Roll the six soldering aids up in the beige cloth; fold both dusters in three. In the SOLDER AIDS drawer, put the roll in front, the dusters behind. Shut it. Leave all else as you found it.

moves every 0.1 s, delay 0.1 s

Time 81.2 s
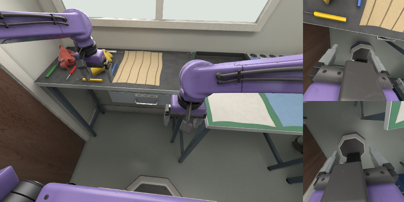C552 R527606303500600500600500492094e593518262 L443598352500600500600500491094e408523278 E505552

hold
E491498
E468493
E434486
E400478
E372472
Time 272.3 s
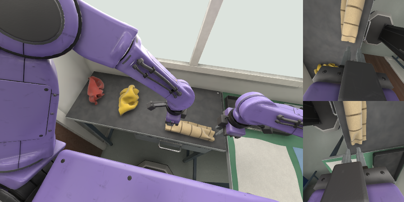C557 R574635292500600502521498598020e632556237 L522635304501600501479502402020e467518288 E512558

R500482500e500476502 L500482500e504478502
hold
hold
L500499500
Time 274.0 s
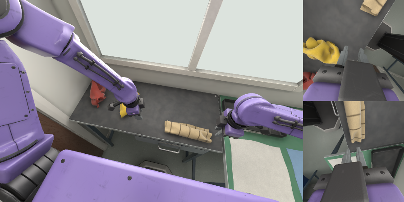C557 R574637292500600502521499598020e632556237 L481648318520598503513500401034e435520296 E512558

L447510507504482488500
L447510506504481488500
L448511505504482488500
L456515503503484490500
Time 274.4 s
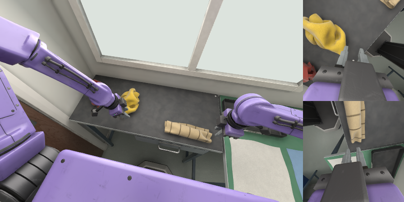C557 R573637292500600502521499598020e632556237 L464651321531594512533501406034e416523294 E512558

L466520500503487492500
L478523499502490494500
L485525499502493496500
L490525498502494496500
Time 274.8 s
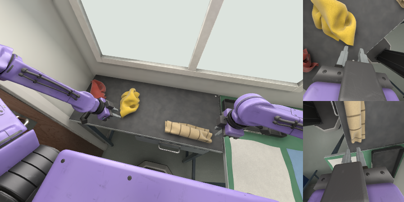C557 R574637292500600502521498598020e632556237 L453657321538590520546500411034e406530294 E512558

L491525498502495497500
L493518498502496497500
hold
hold
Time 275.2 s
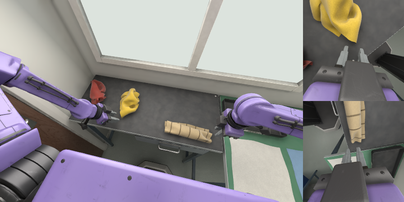C557 R574637292500600501521498598020e632556237 L451665320540588524551500414034e404536297 E512558

hold
hold
hold
L504504502500500500497
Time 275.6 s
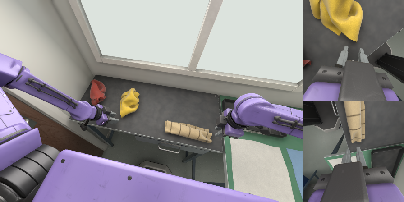C557 R574637292500600501521498598020e632556237 L450665320540588524551500414034e403536297 E512558

L509509504500500500494
L513512506
L514512507
L515508508
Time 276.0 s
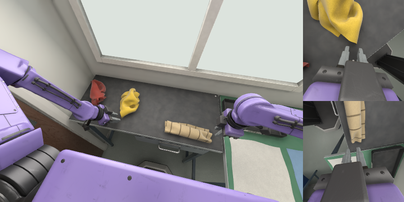C557 R574637292500600502521498598020e632556237 L453667322540588524551500414028e408539302 E512558

L515504509
L515502509
L514501508
L511500506
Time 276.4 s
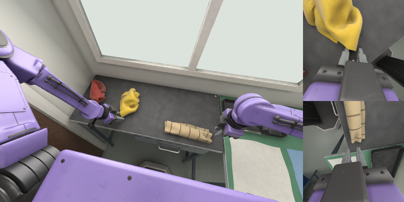C557 R574637292500600502521498598020e632556237 L458669324540588524551500414028e413540306 E512558

hold
hold
L500500500500500500492
hold
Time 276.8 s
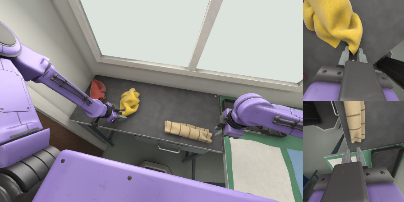C557 R574637292500600501521499598020e632556237 L460669326540588524551500414028e414540306 E512558

hold
hold
L500500500500500500490
L500500499500500500490
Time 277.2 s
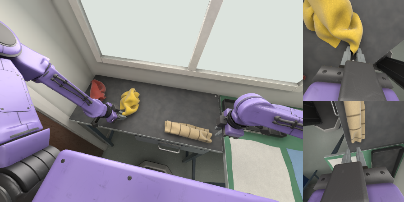C557 R574637292500600501521499598020e632556237 L460669326540588524551500414009e414540306 E512558

L500500499500500500503
hold
L500500500
L500500500500500500494
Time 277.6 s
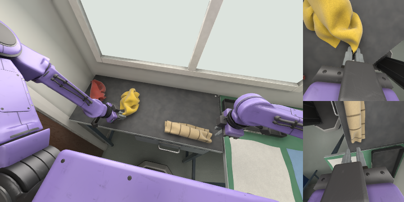C557 R574637292500600501521499598020e632556237 L460669325540588524551500414012e414540306 E512558

L500500500500500500494
hold
hold
L500500500500500500495
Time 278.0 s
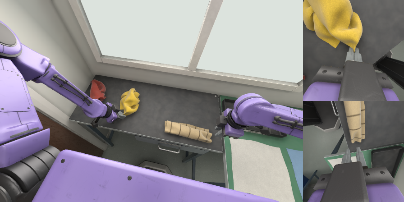C557 R574637292500600501521499598020e632556237 L460669325540588524551500414003e414540306 E512558

hold
hold
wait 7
R499500503501500504505 L503492502500502501500
R498500507501500507510 L506485504499503502500
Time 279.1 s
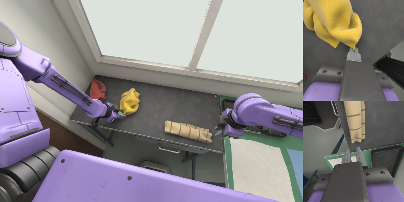C557 R574637292500600501521499598020e632556237 L460669325540588524551500414002e414540306 E512558

R497500510502500510500 L509478505499505502500
R497500511502500512505 L510476506499505502500
R496499512502500512500 L510476506499506502500
R495499512502500512505 L510476506499506502500
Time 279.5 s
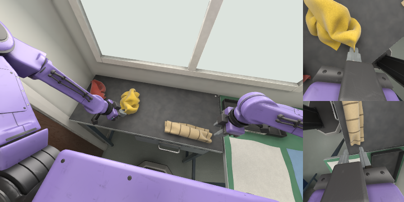C557 R573637295490599503521499598035e633559234 L462663327539589521547500412002e415534303 E512558

R494499513502500512500 L510476506499506502500
R494499512502500512500 L511476506499506502500
R493498513503500512500 L513472506500508503500
R493498513503500512503 L517468507500509503500
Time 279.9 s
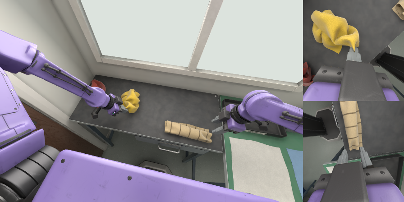C557 R571636300475597505521500598040e634562233 L466654329538591517540500409002e414529298 E512558

R491498514503500512500 L519465507501511504500
R491498514503500512500 L520465507501511504500
R489498515503500512500 L520465507502511504500
R489498515503500511503 L520465507502511503500
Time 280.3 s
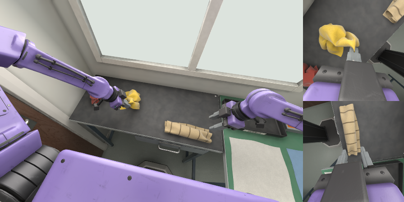C557 R568636303464593508521500598043e634563233 L471644331536592514531503405002e415524293 E512558

R489497515503500511500 L521464507502512503500
R489497514503500512500 L521464507501512503500
R489497514503501512500 L521464507501512504500
R489497514503501512503 L521464507501511504500
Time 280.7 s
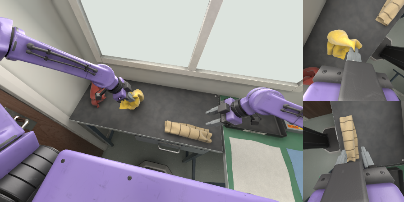C557 R564635309451587510521500598046e634563235 L478632334534593511517506402002e414521290 E512558

R489497514503501512500 L520464507502511504500
R488497514503500512500 L519463506502511503500
R488497513503500511500 L518463504502511503500
R489497511503500510503 L517463504502510502500
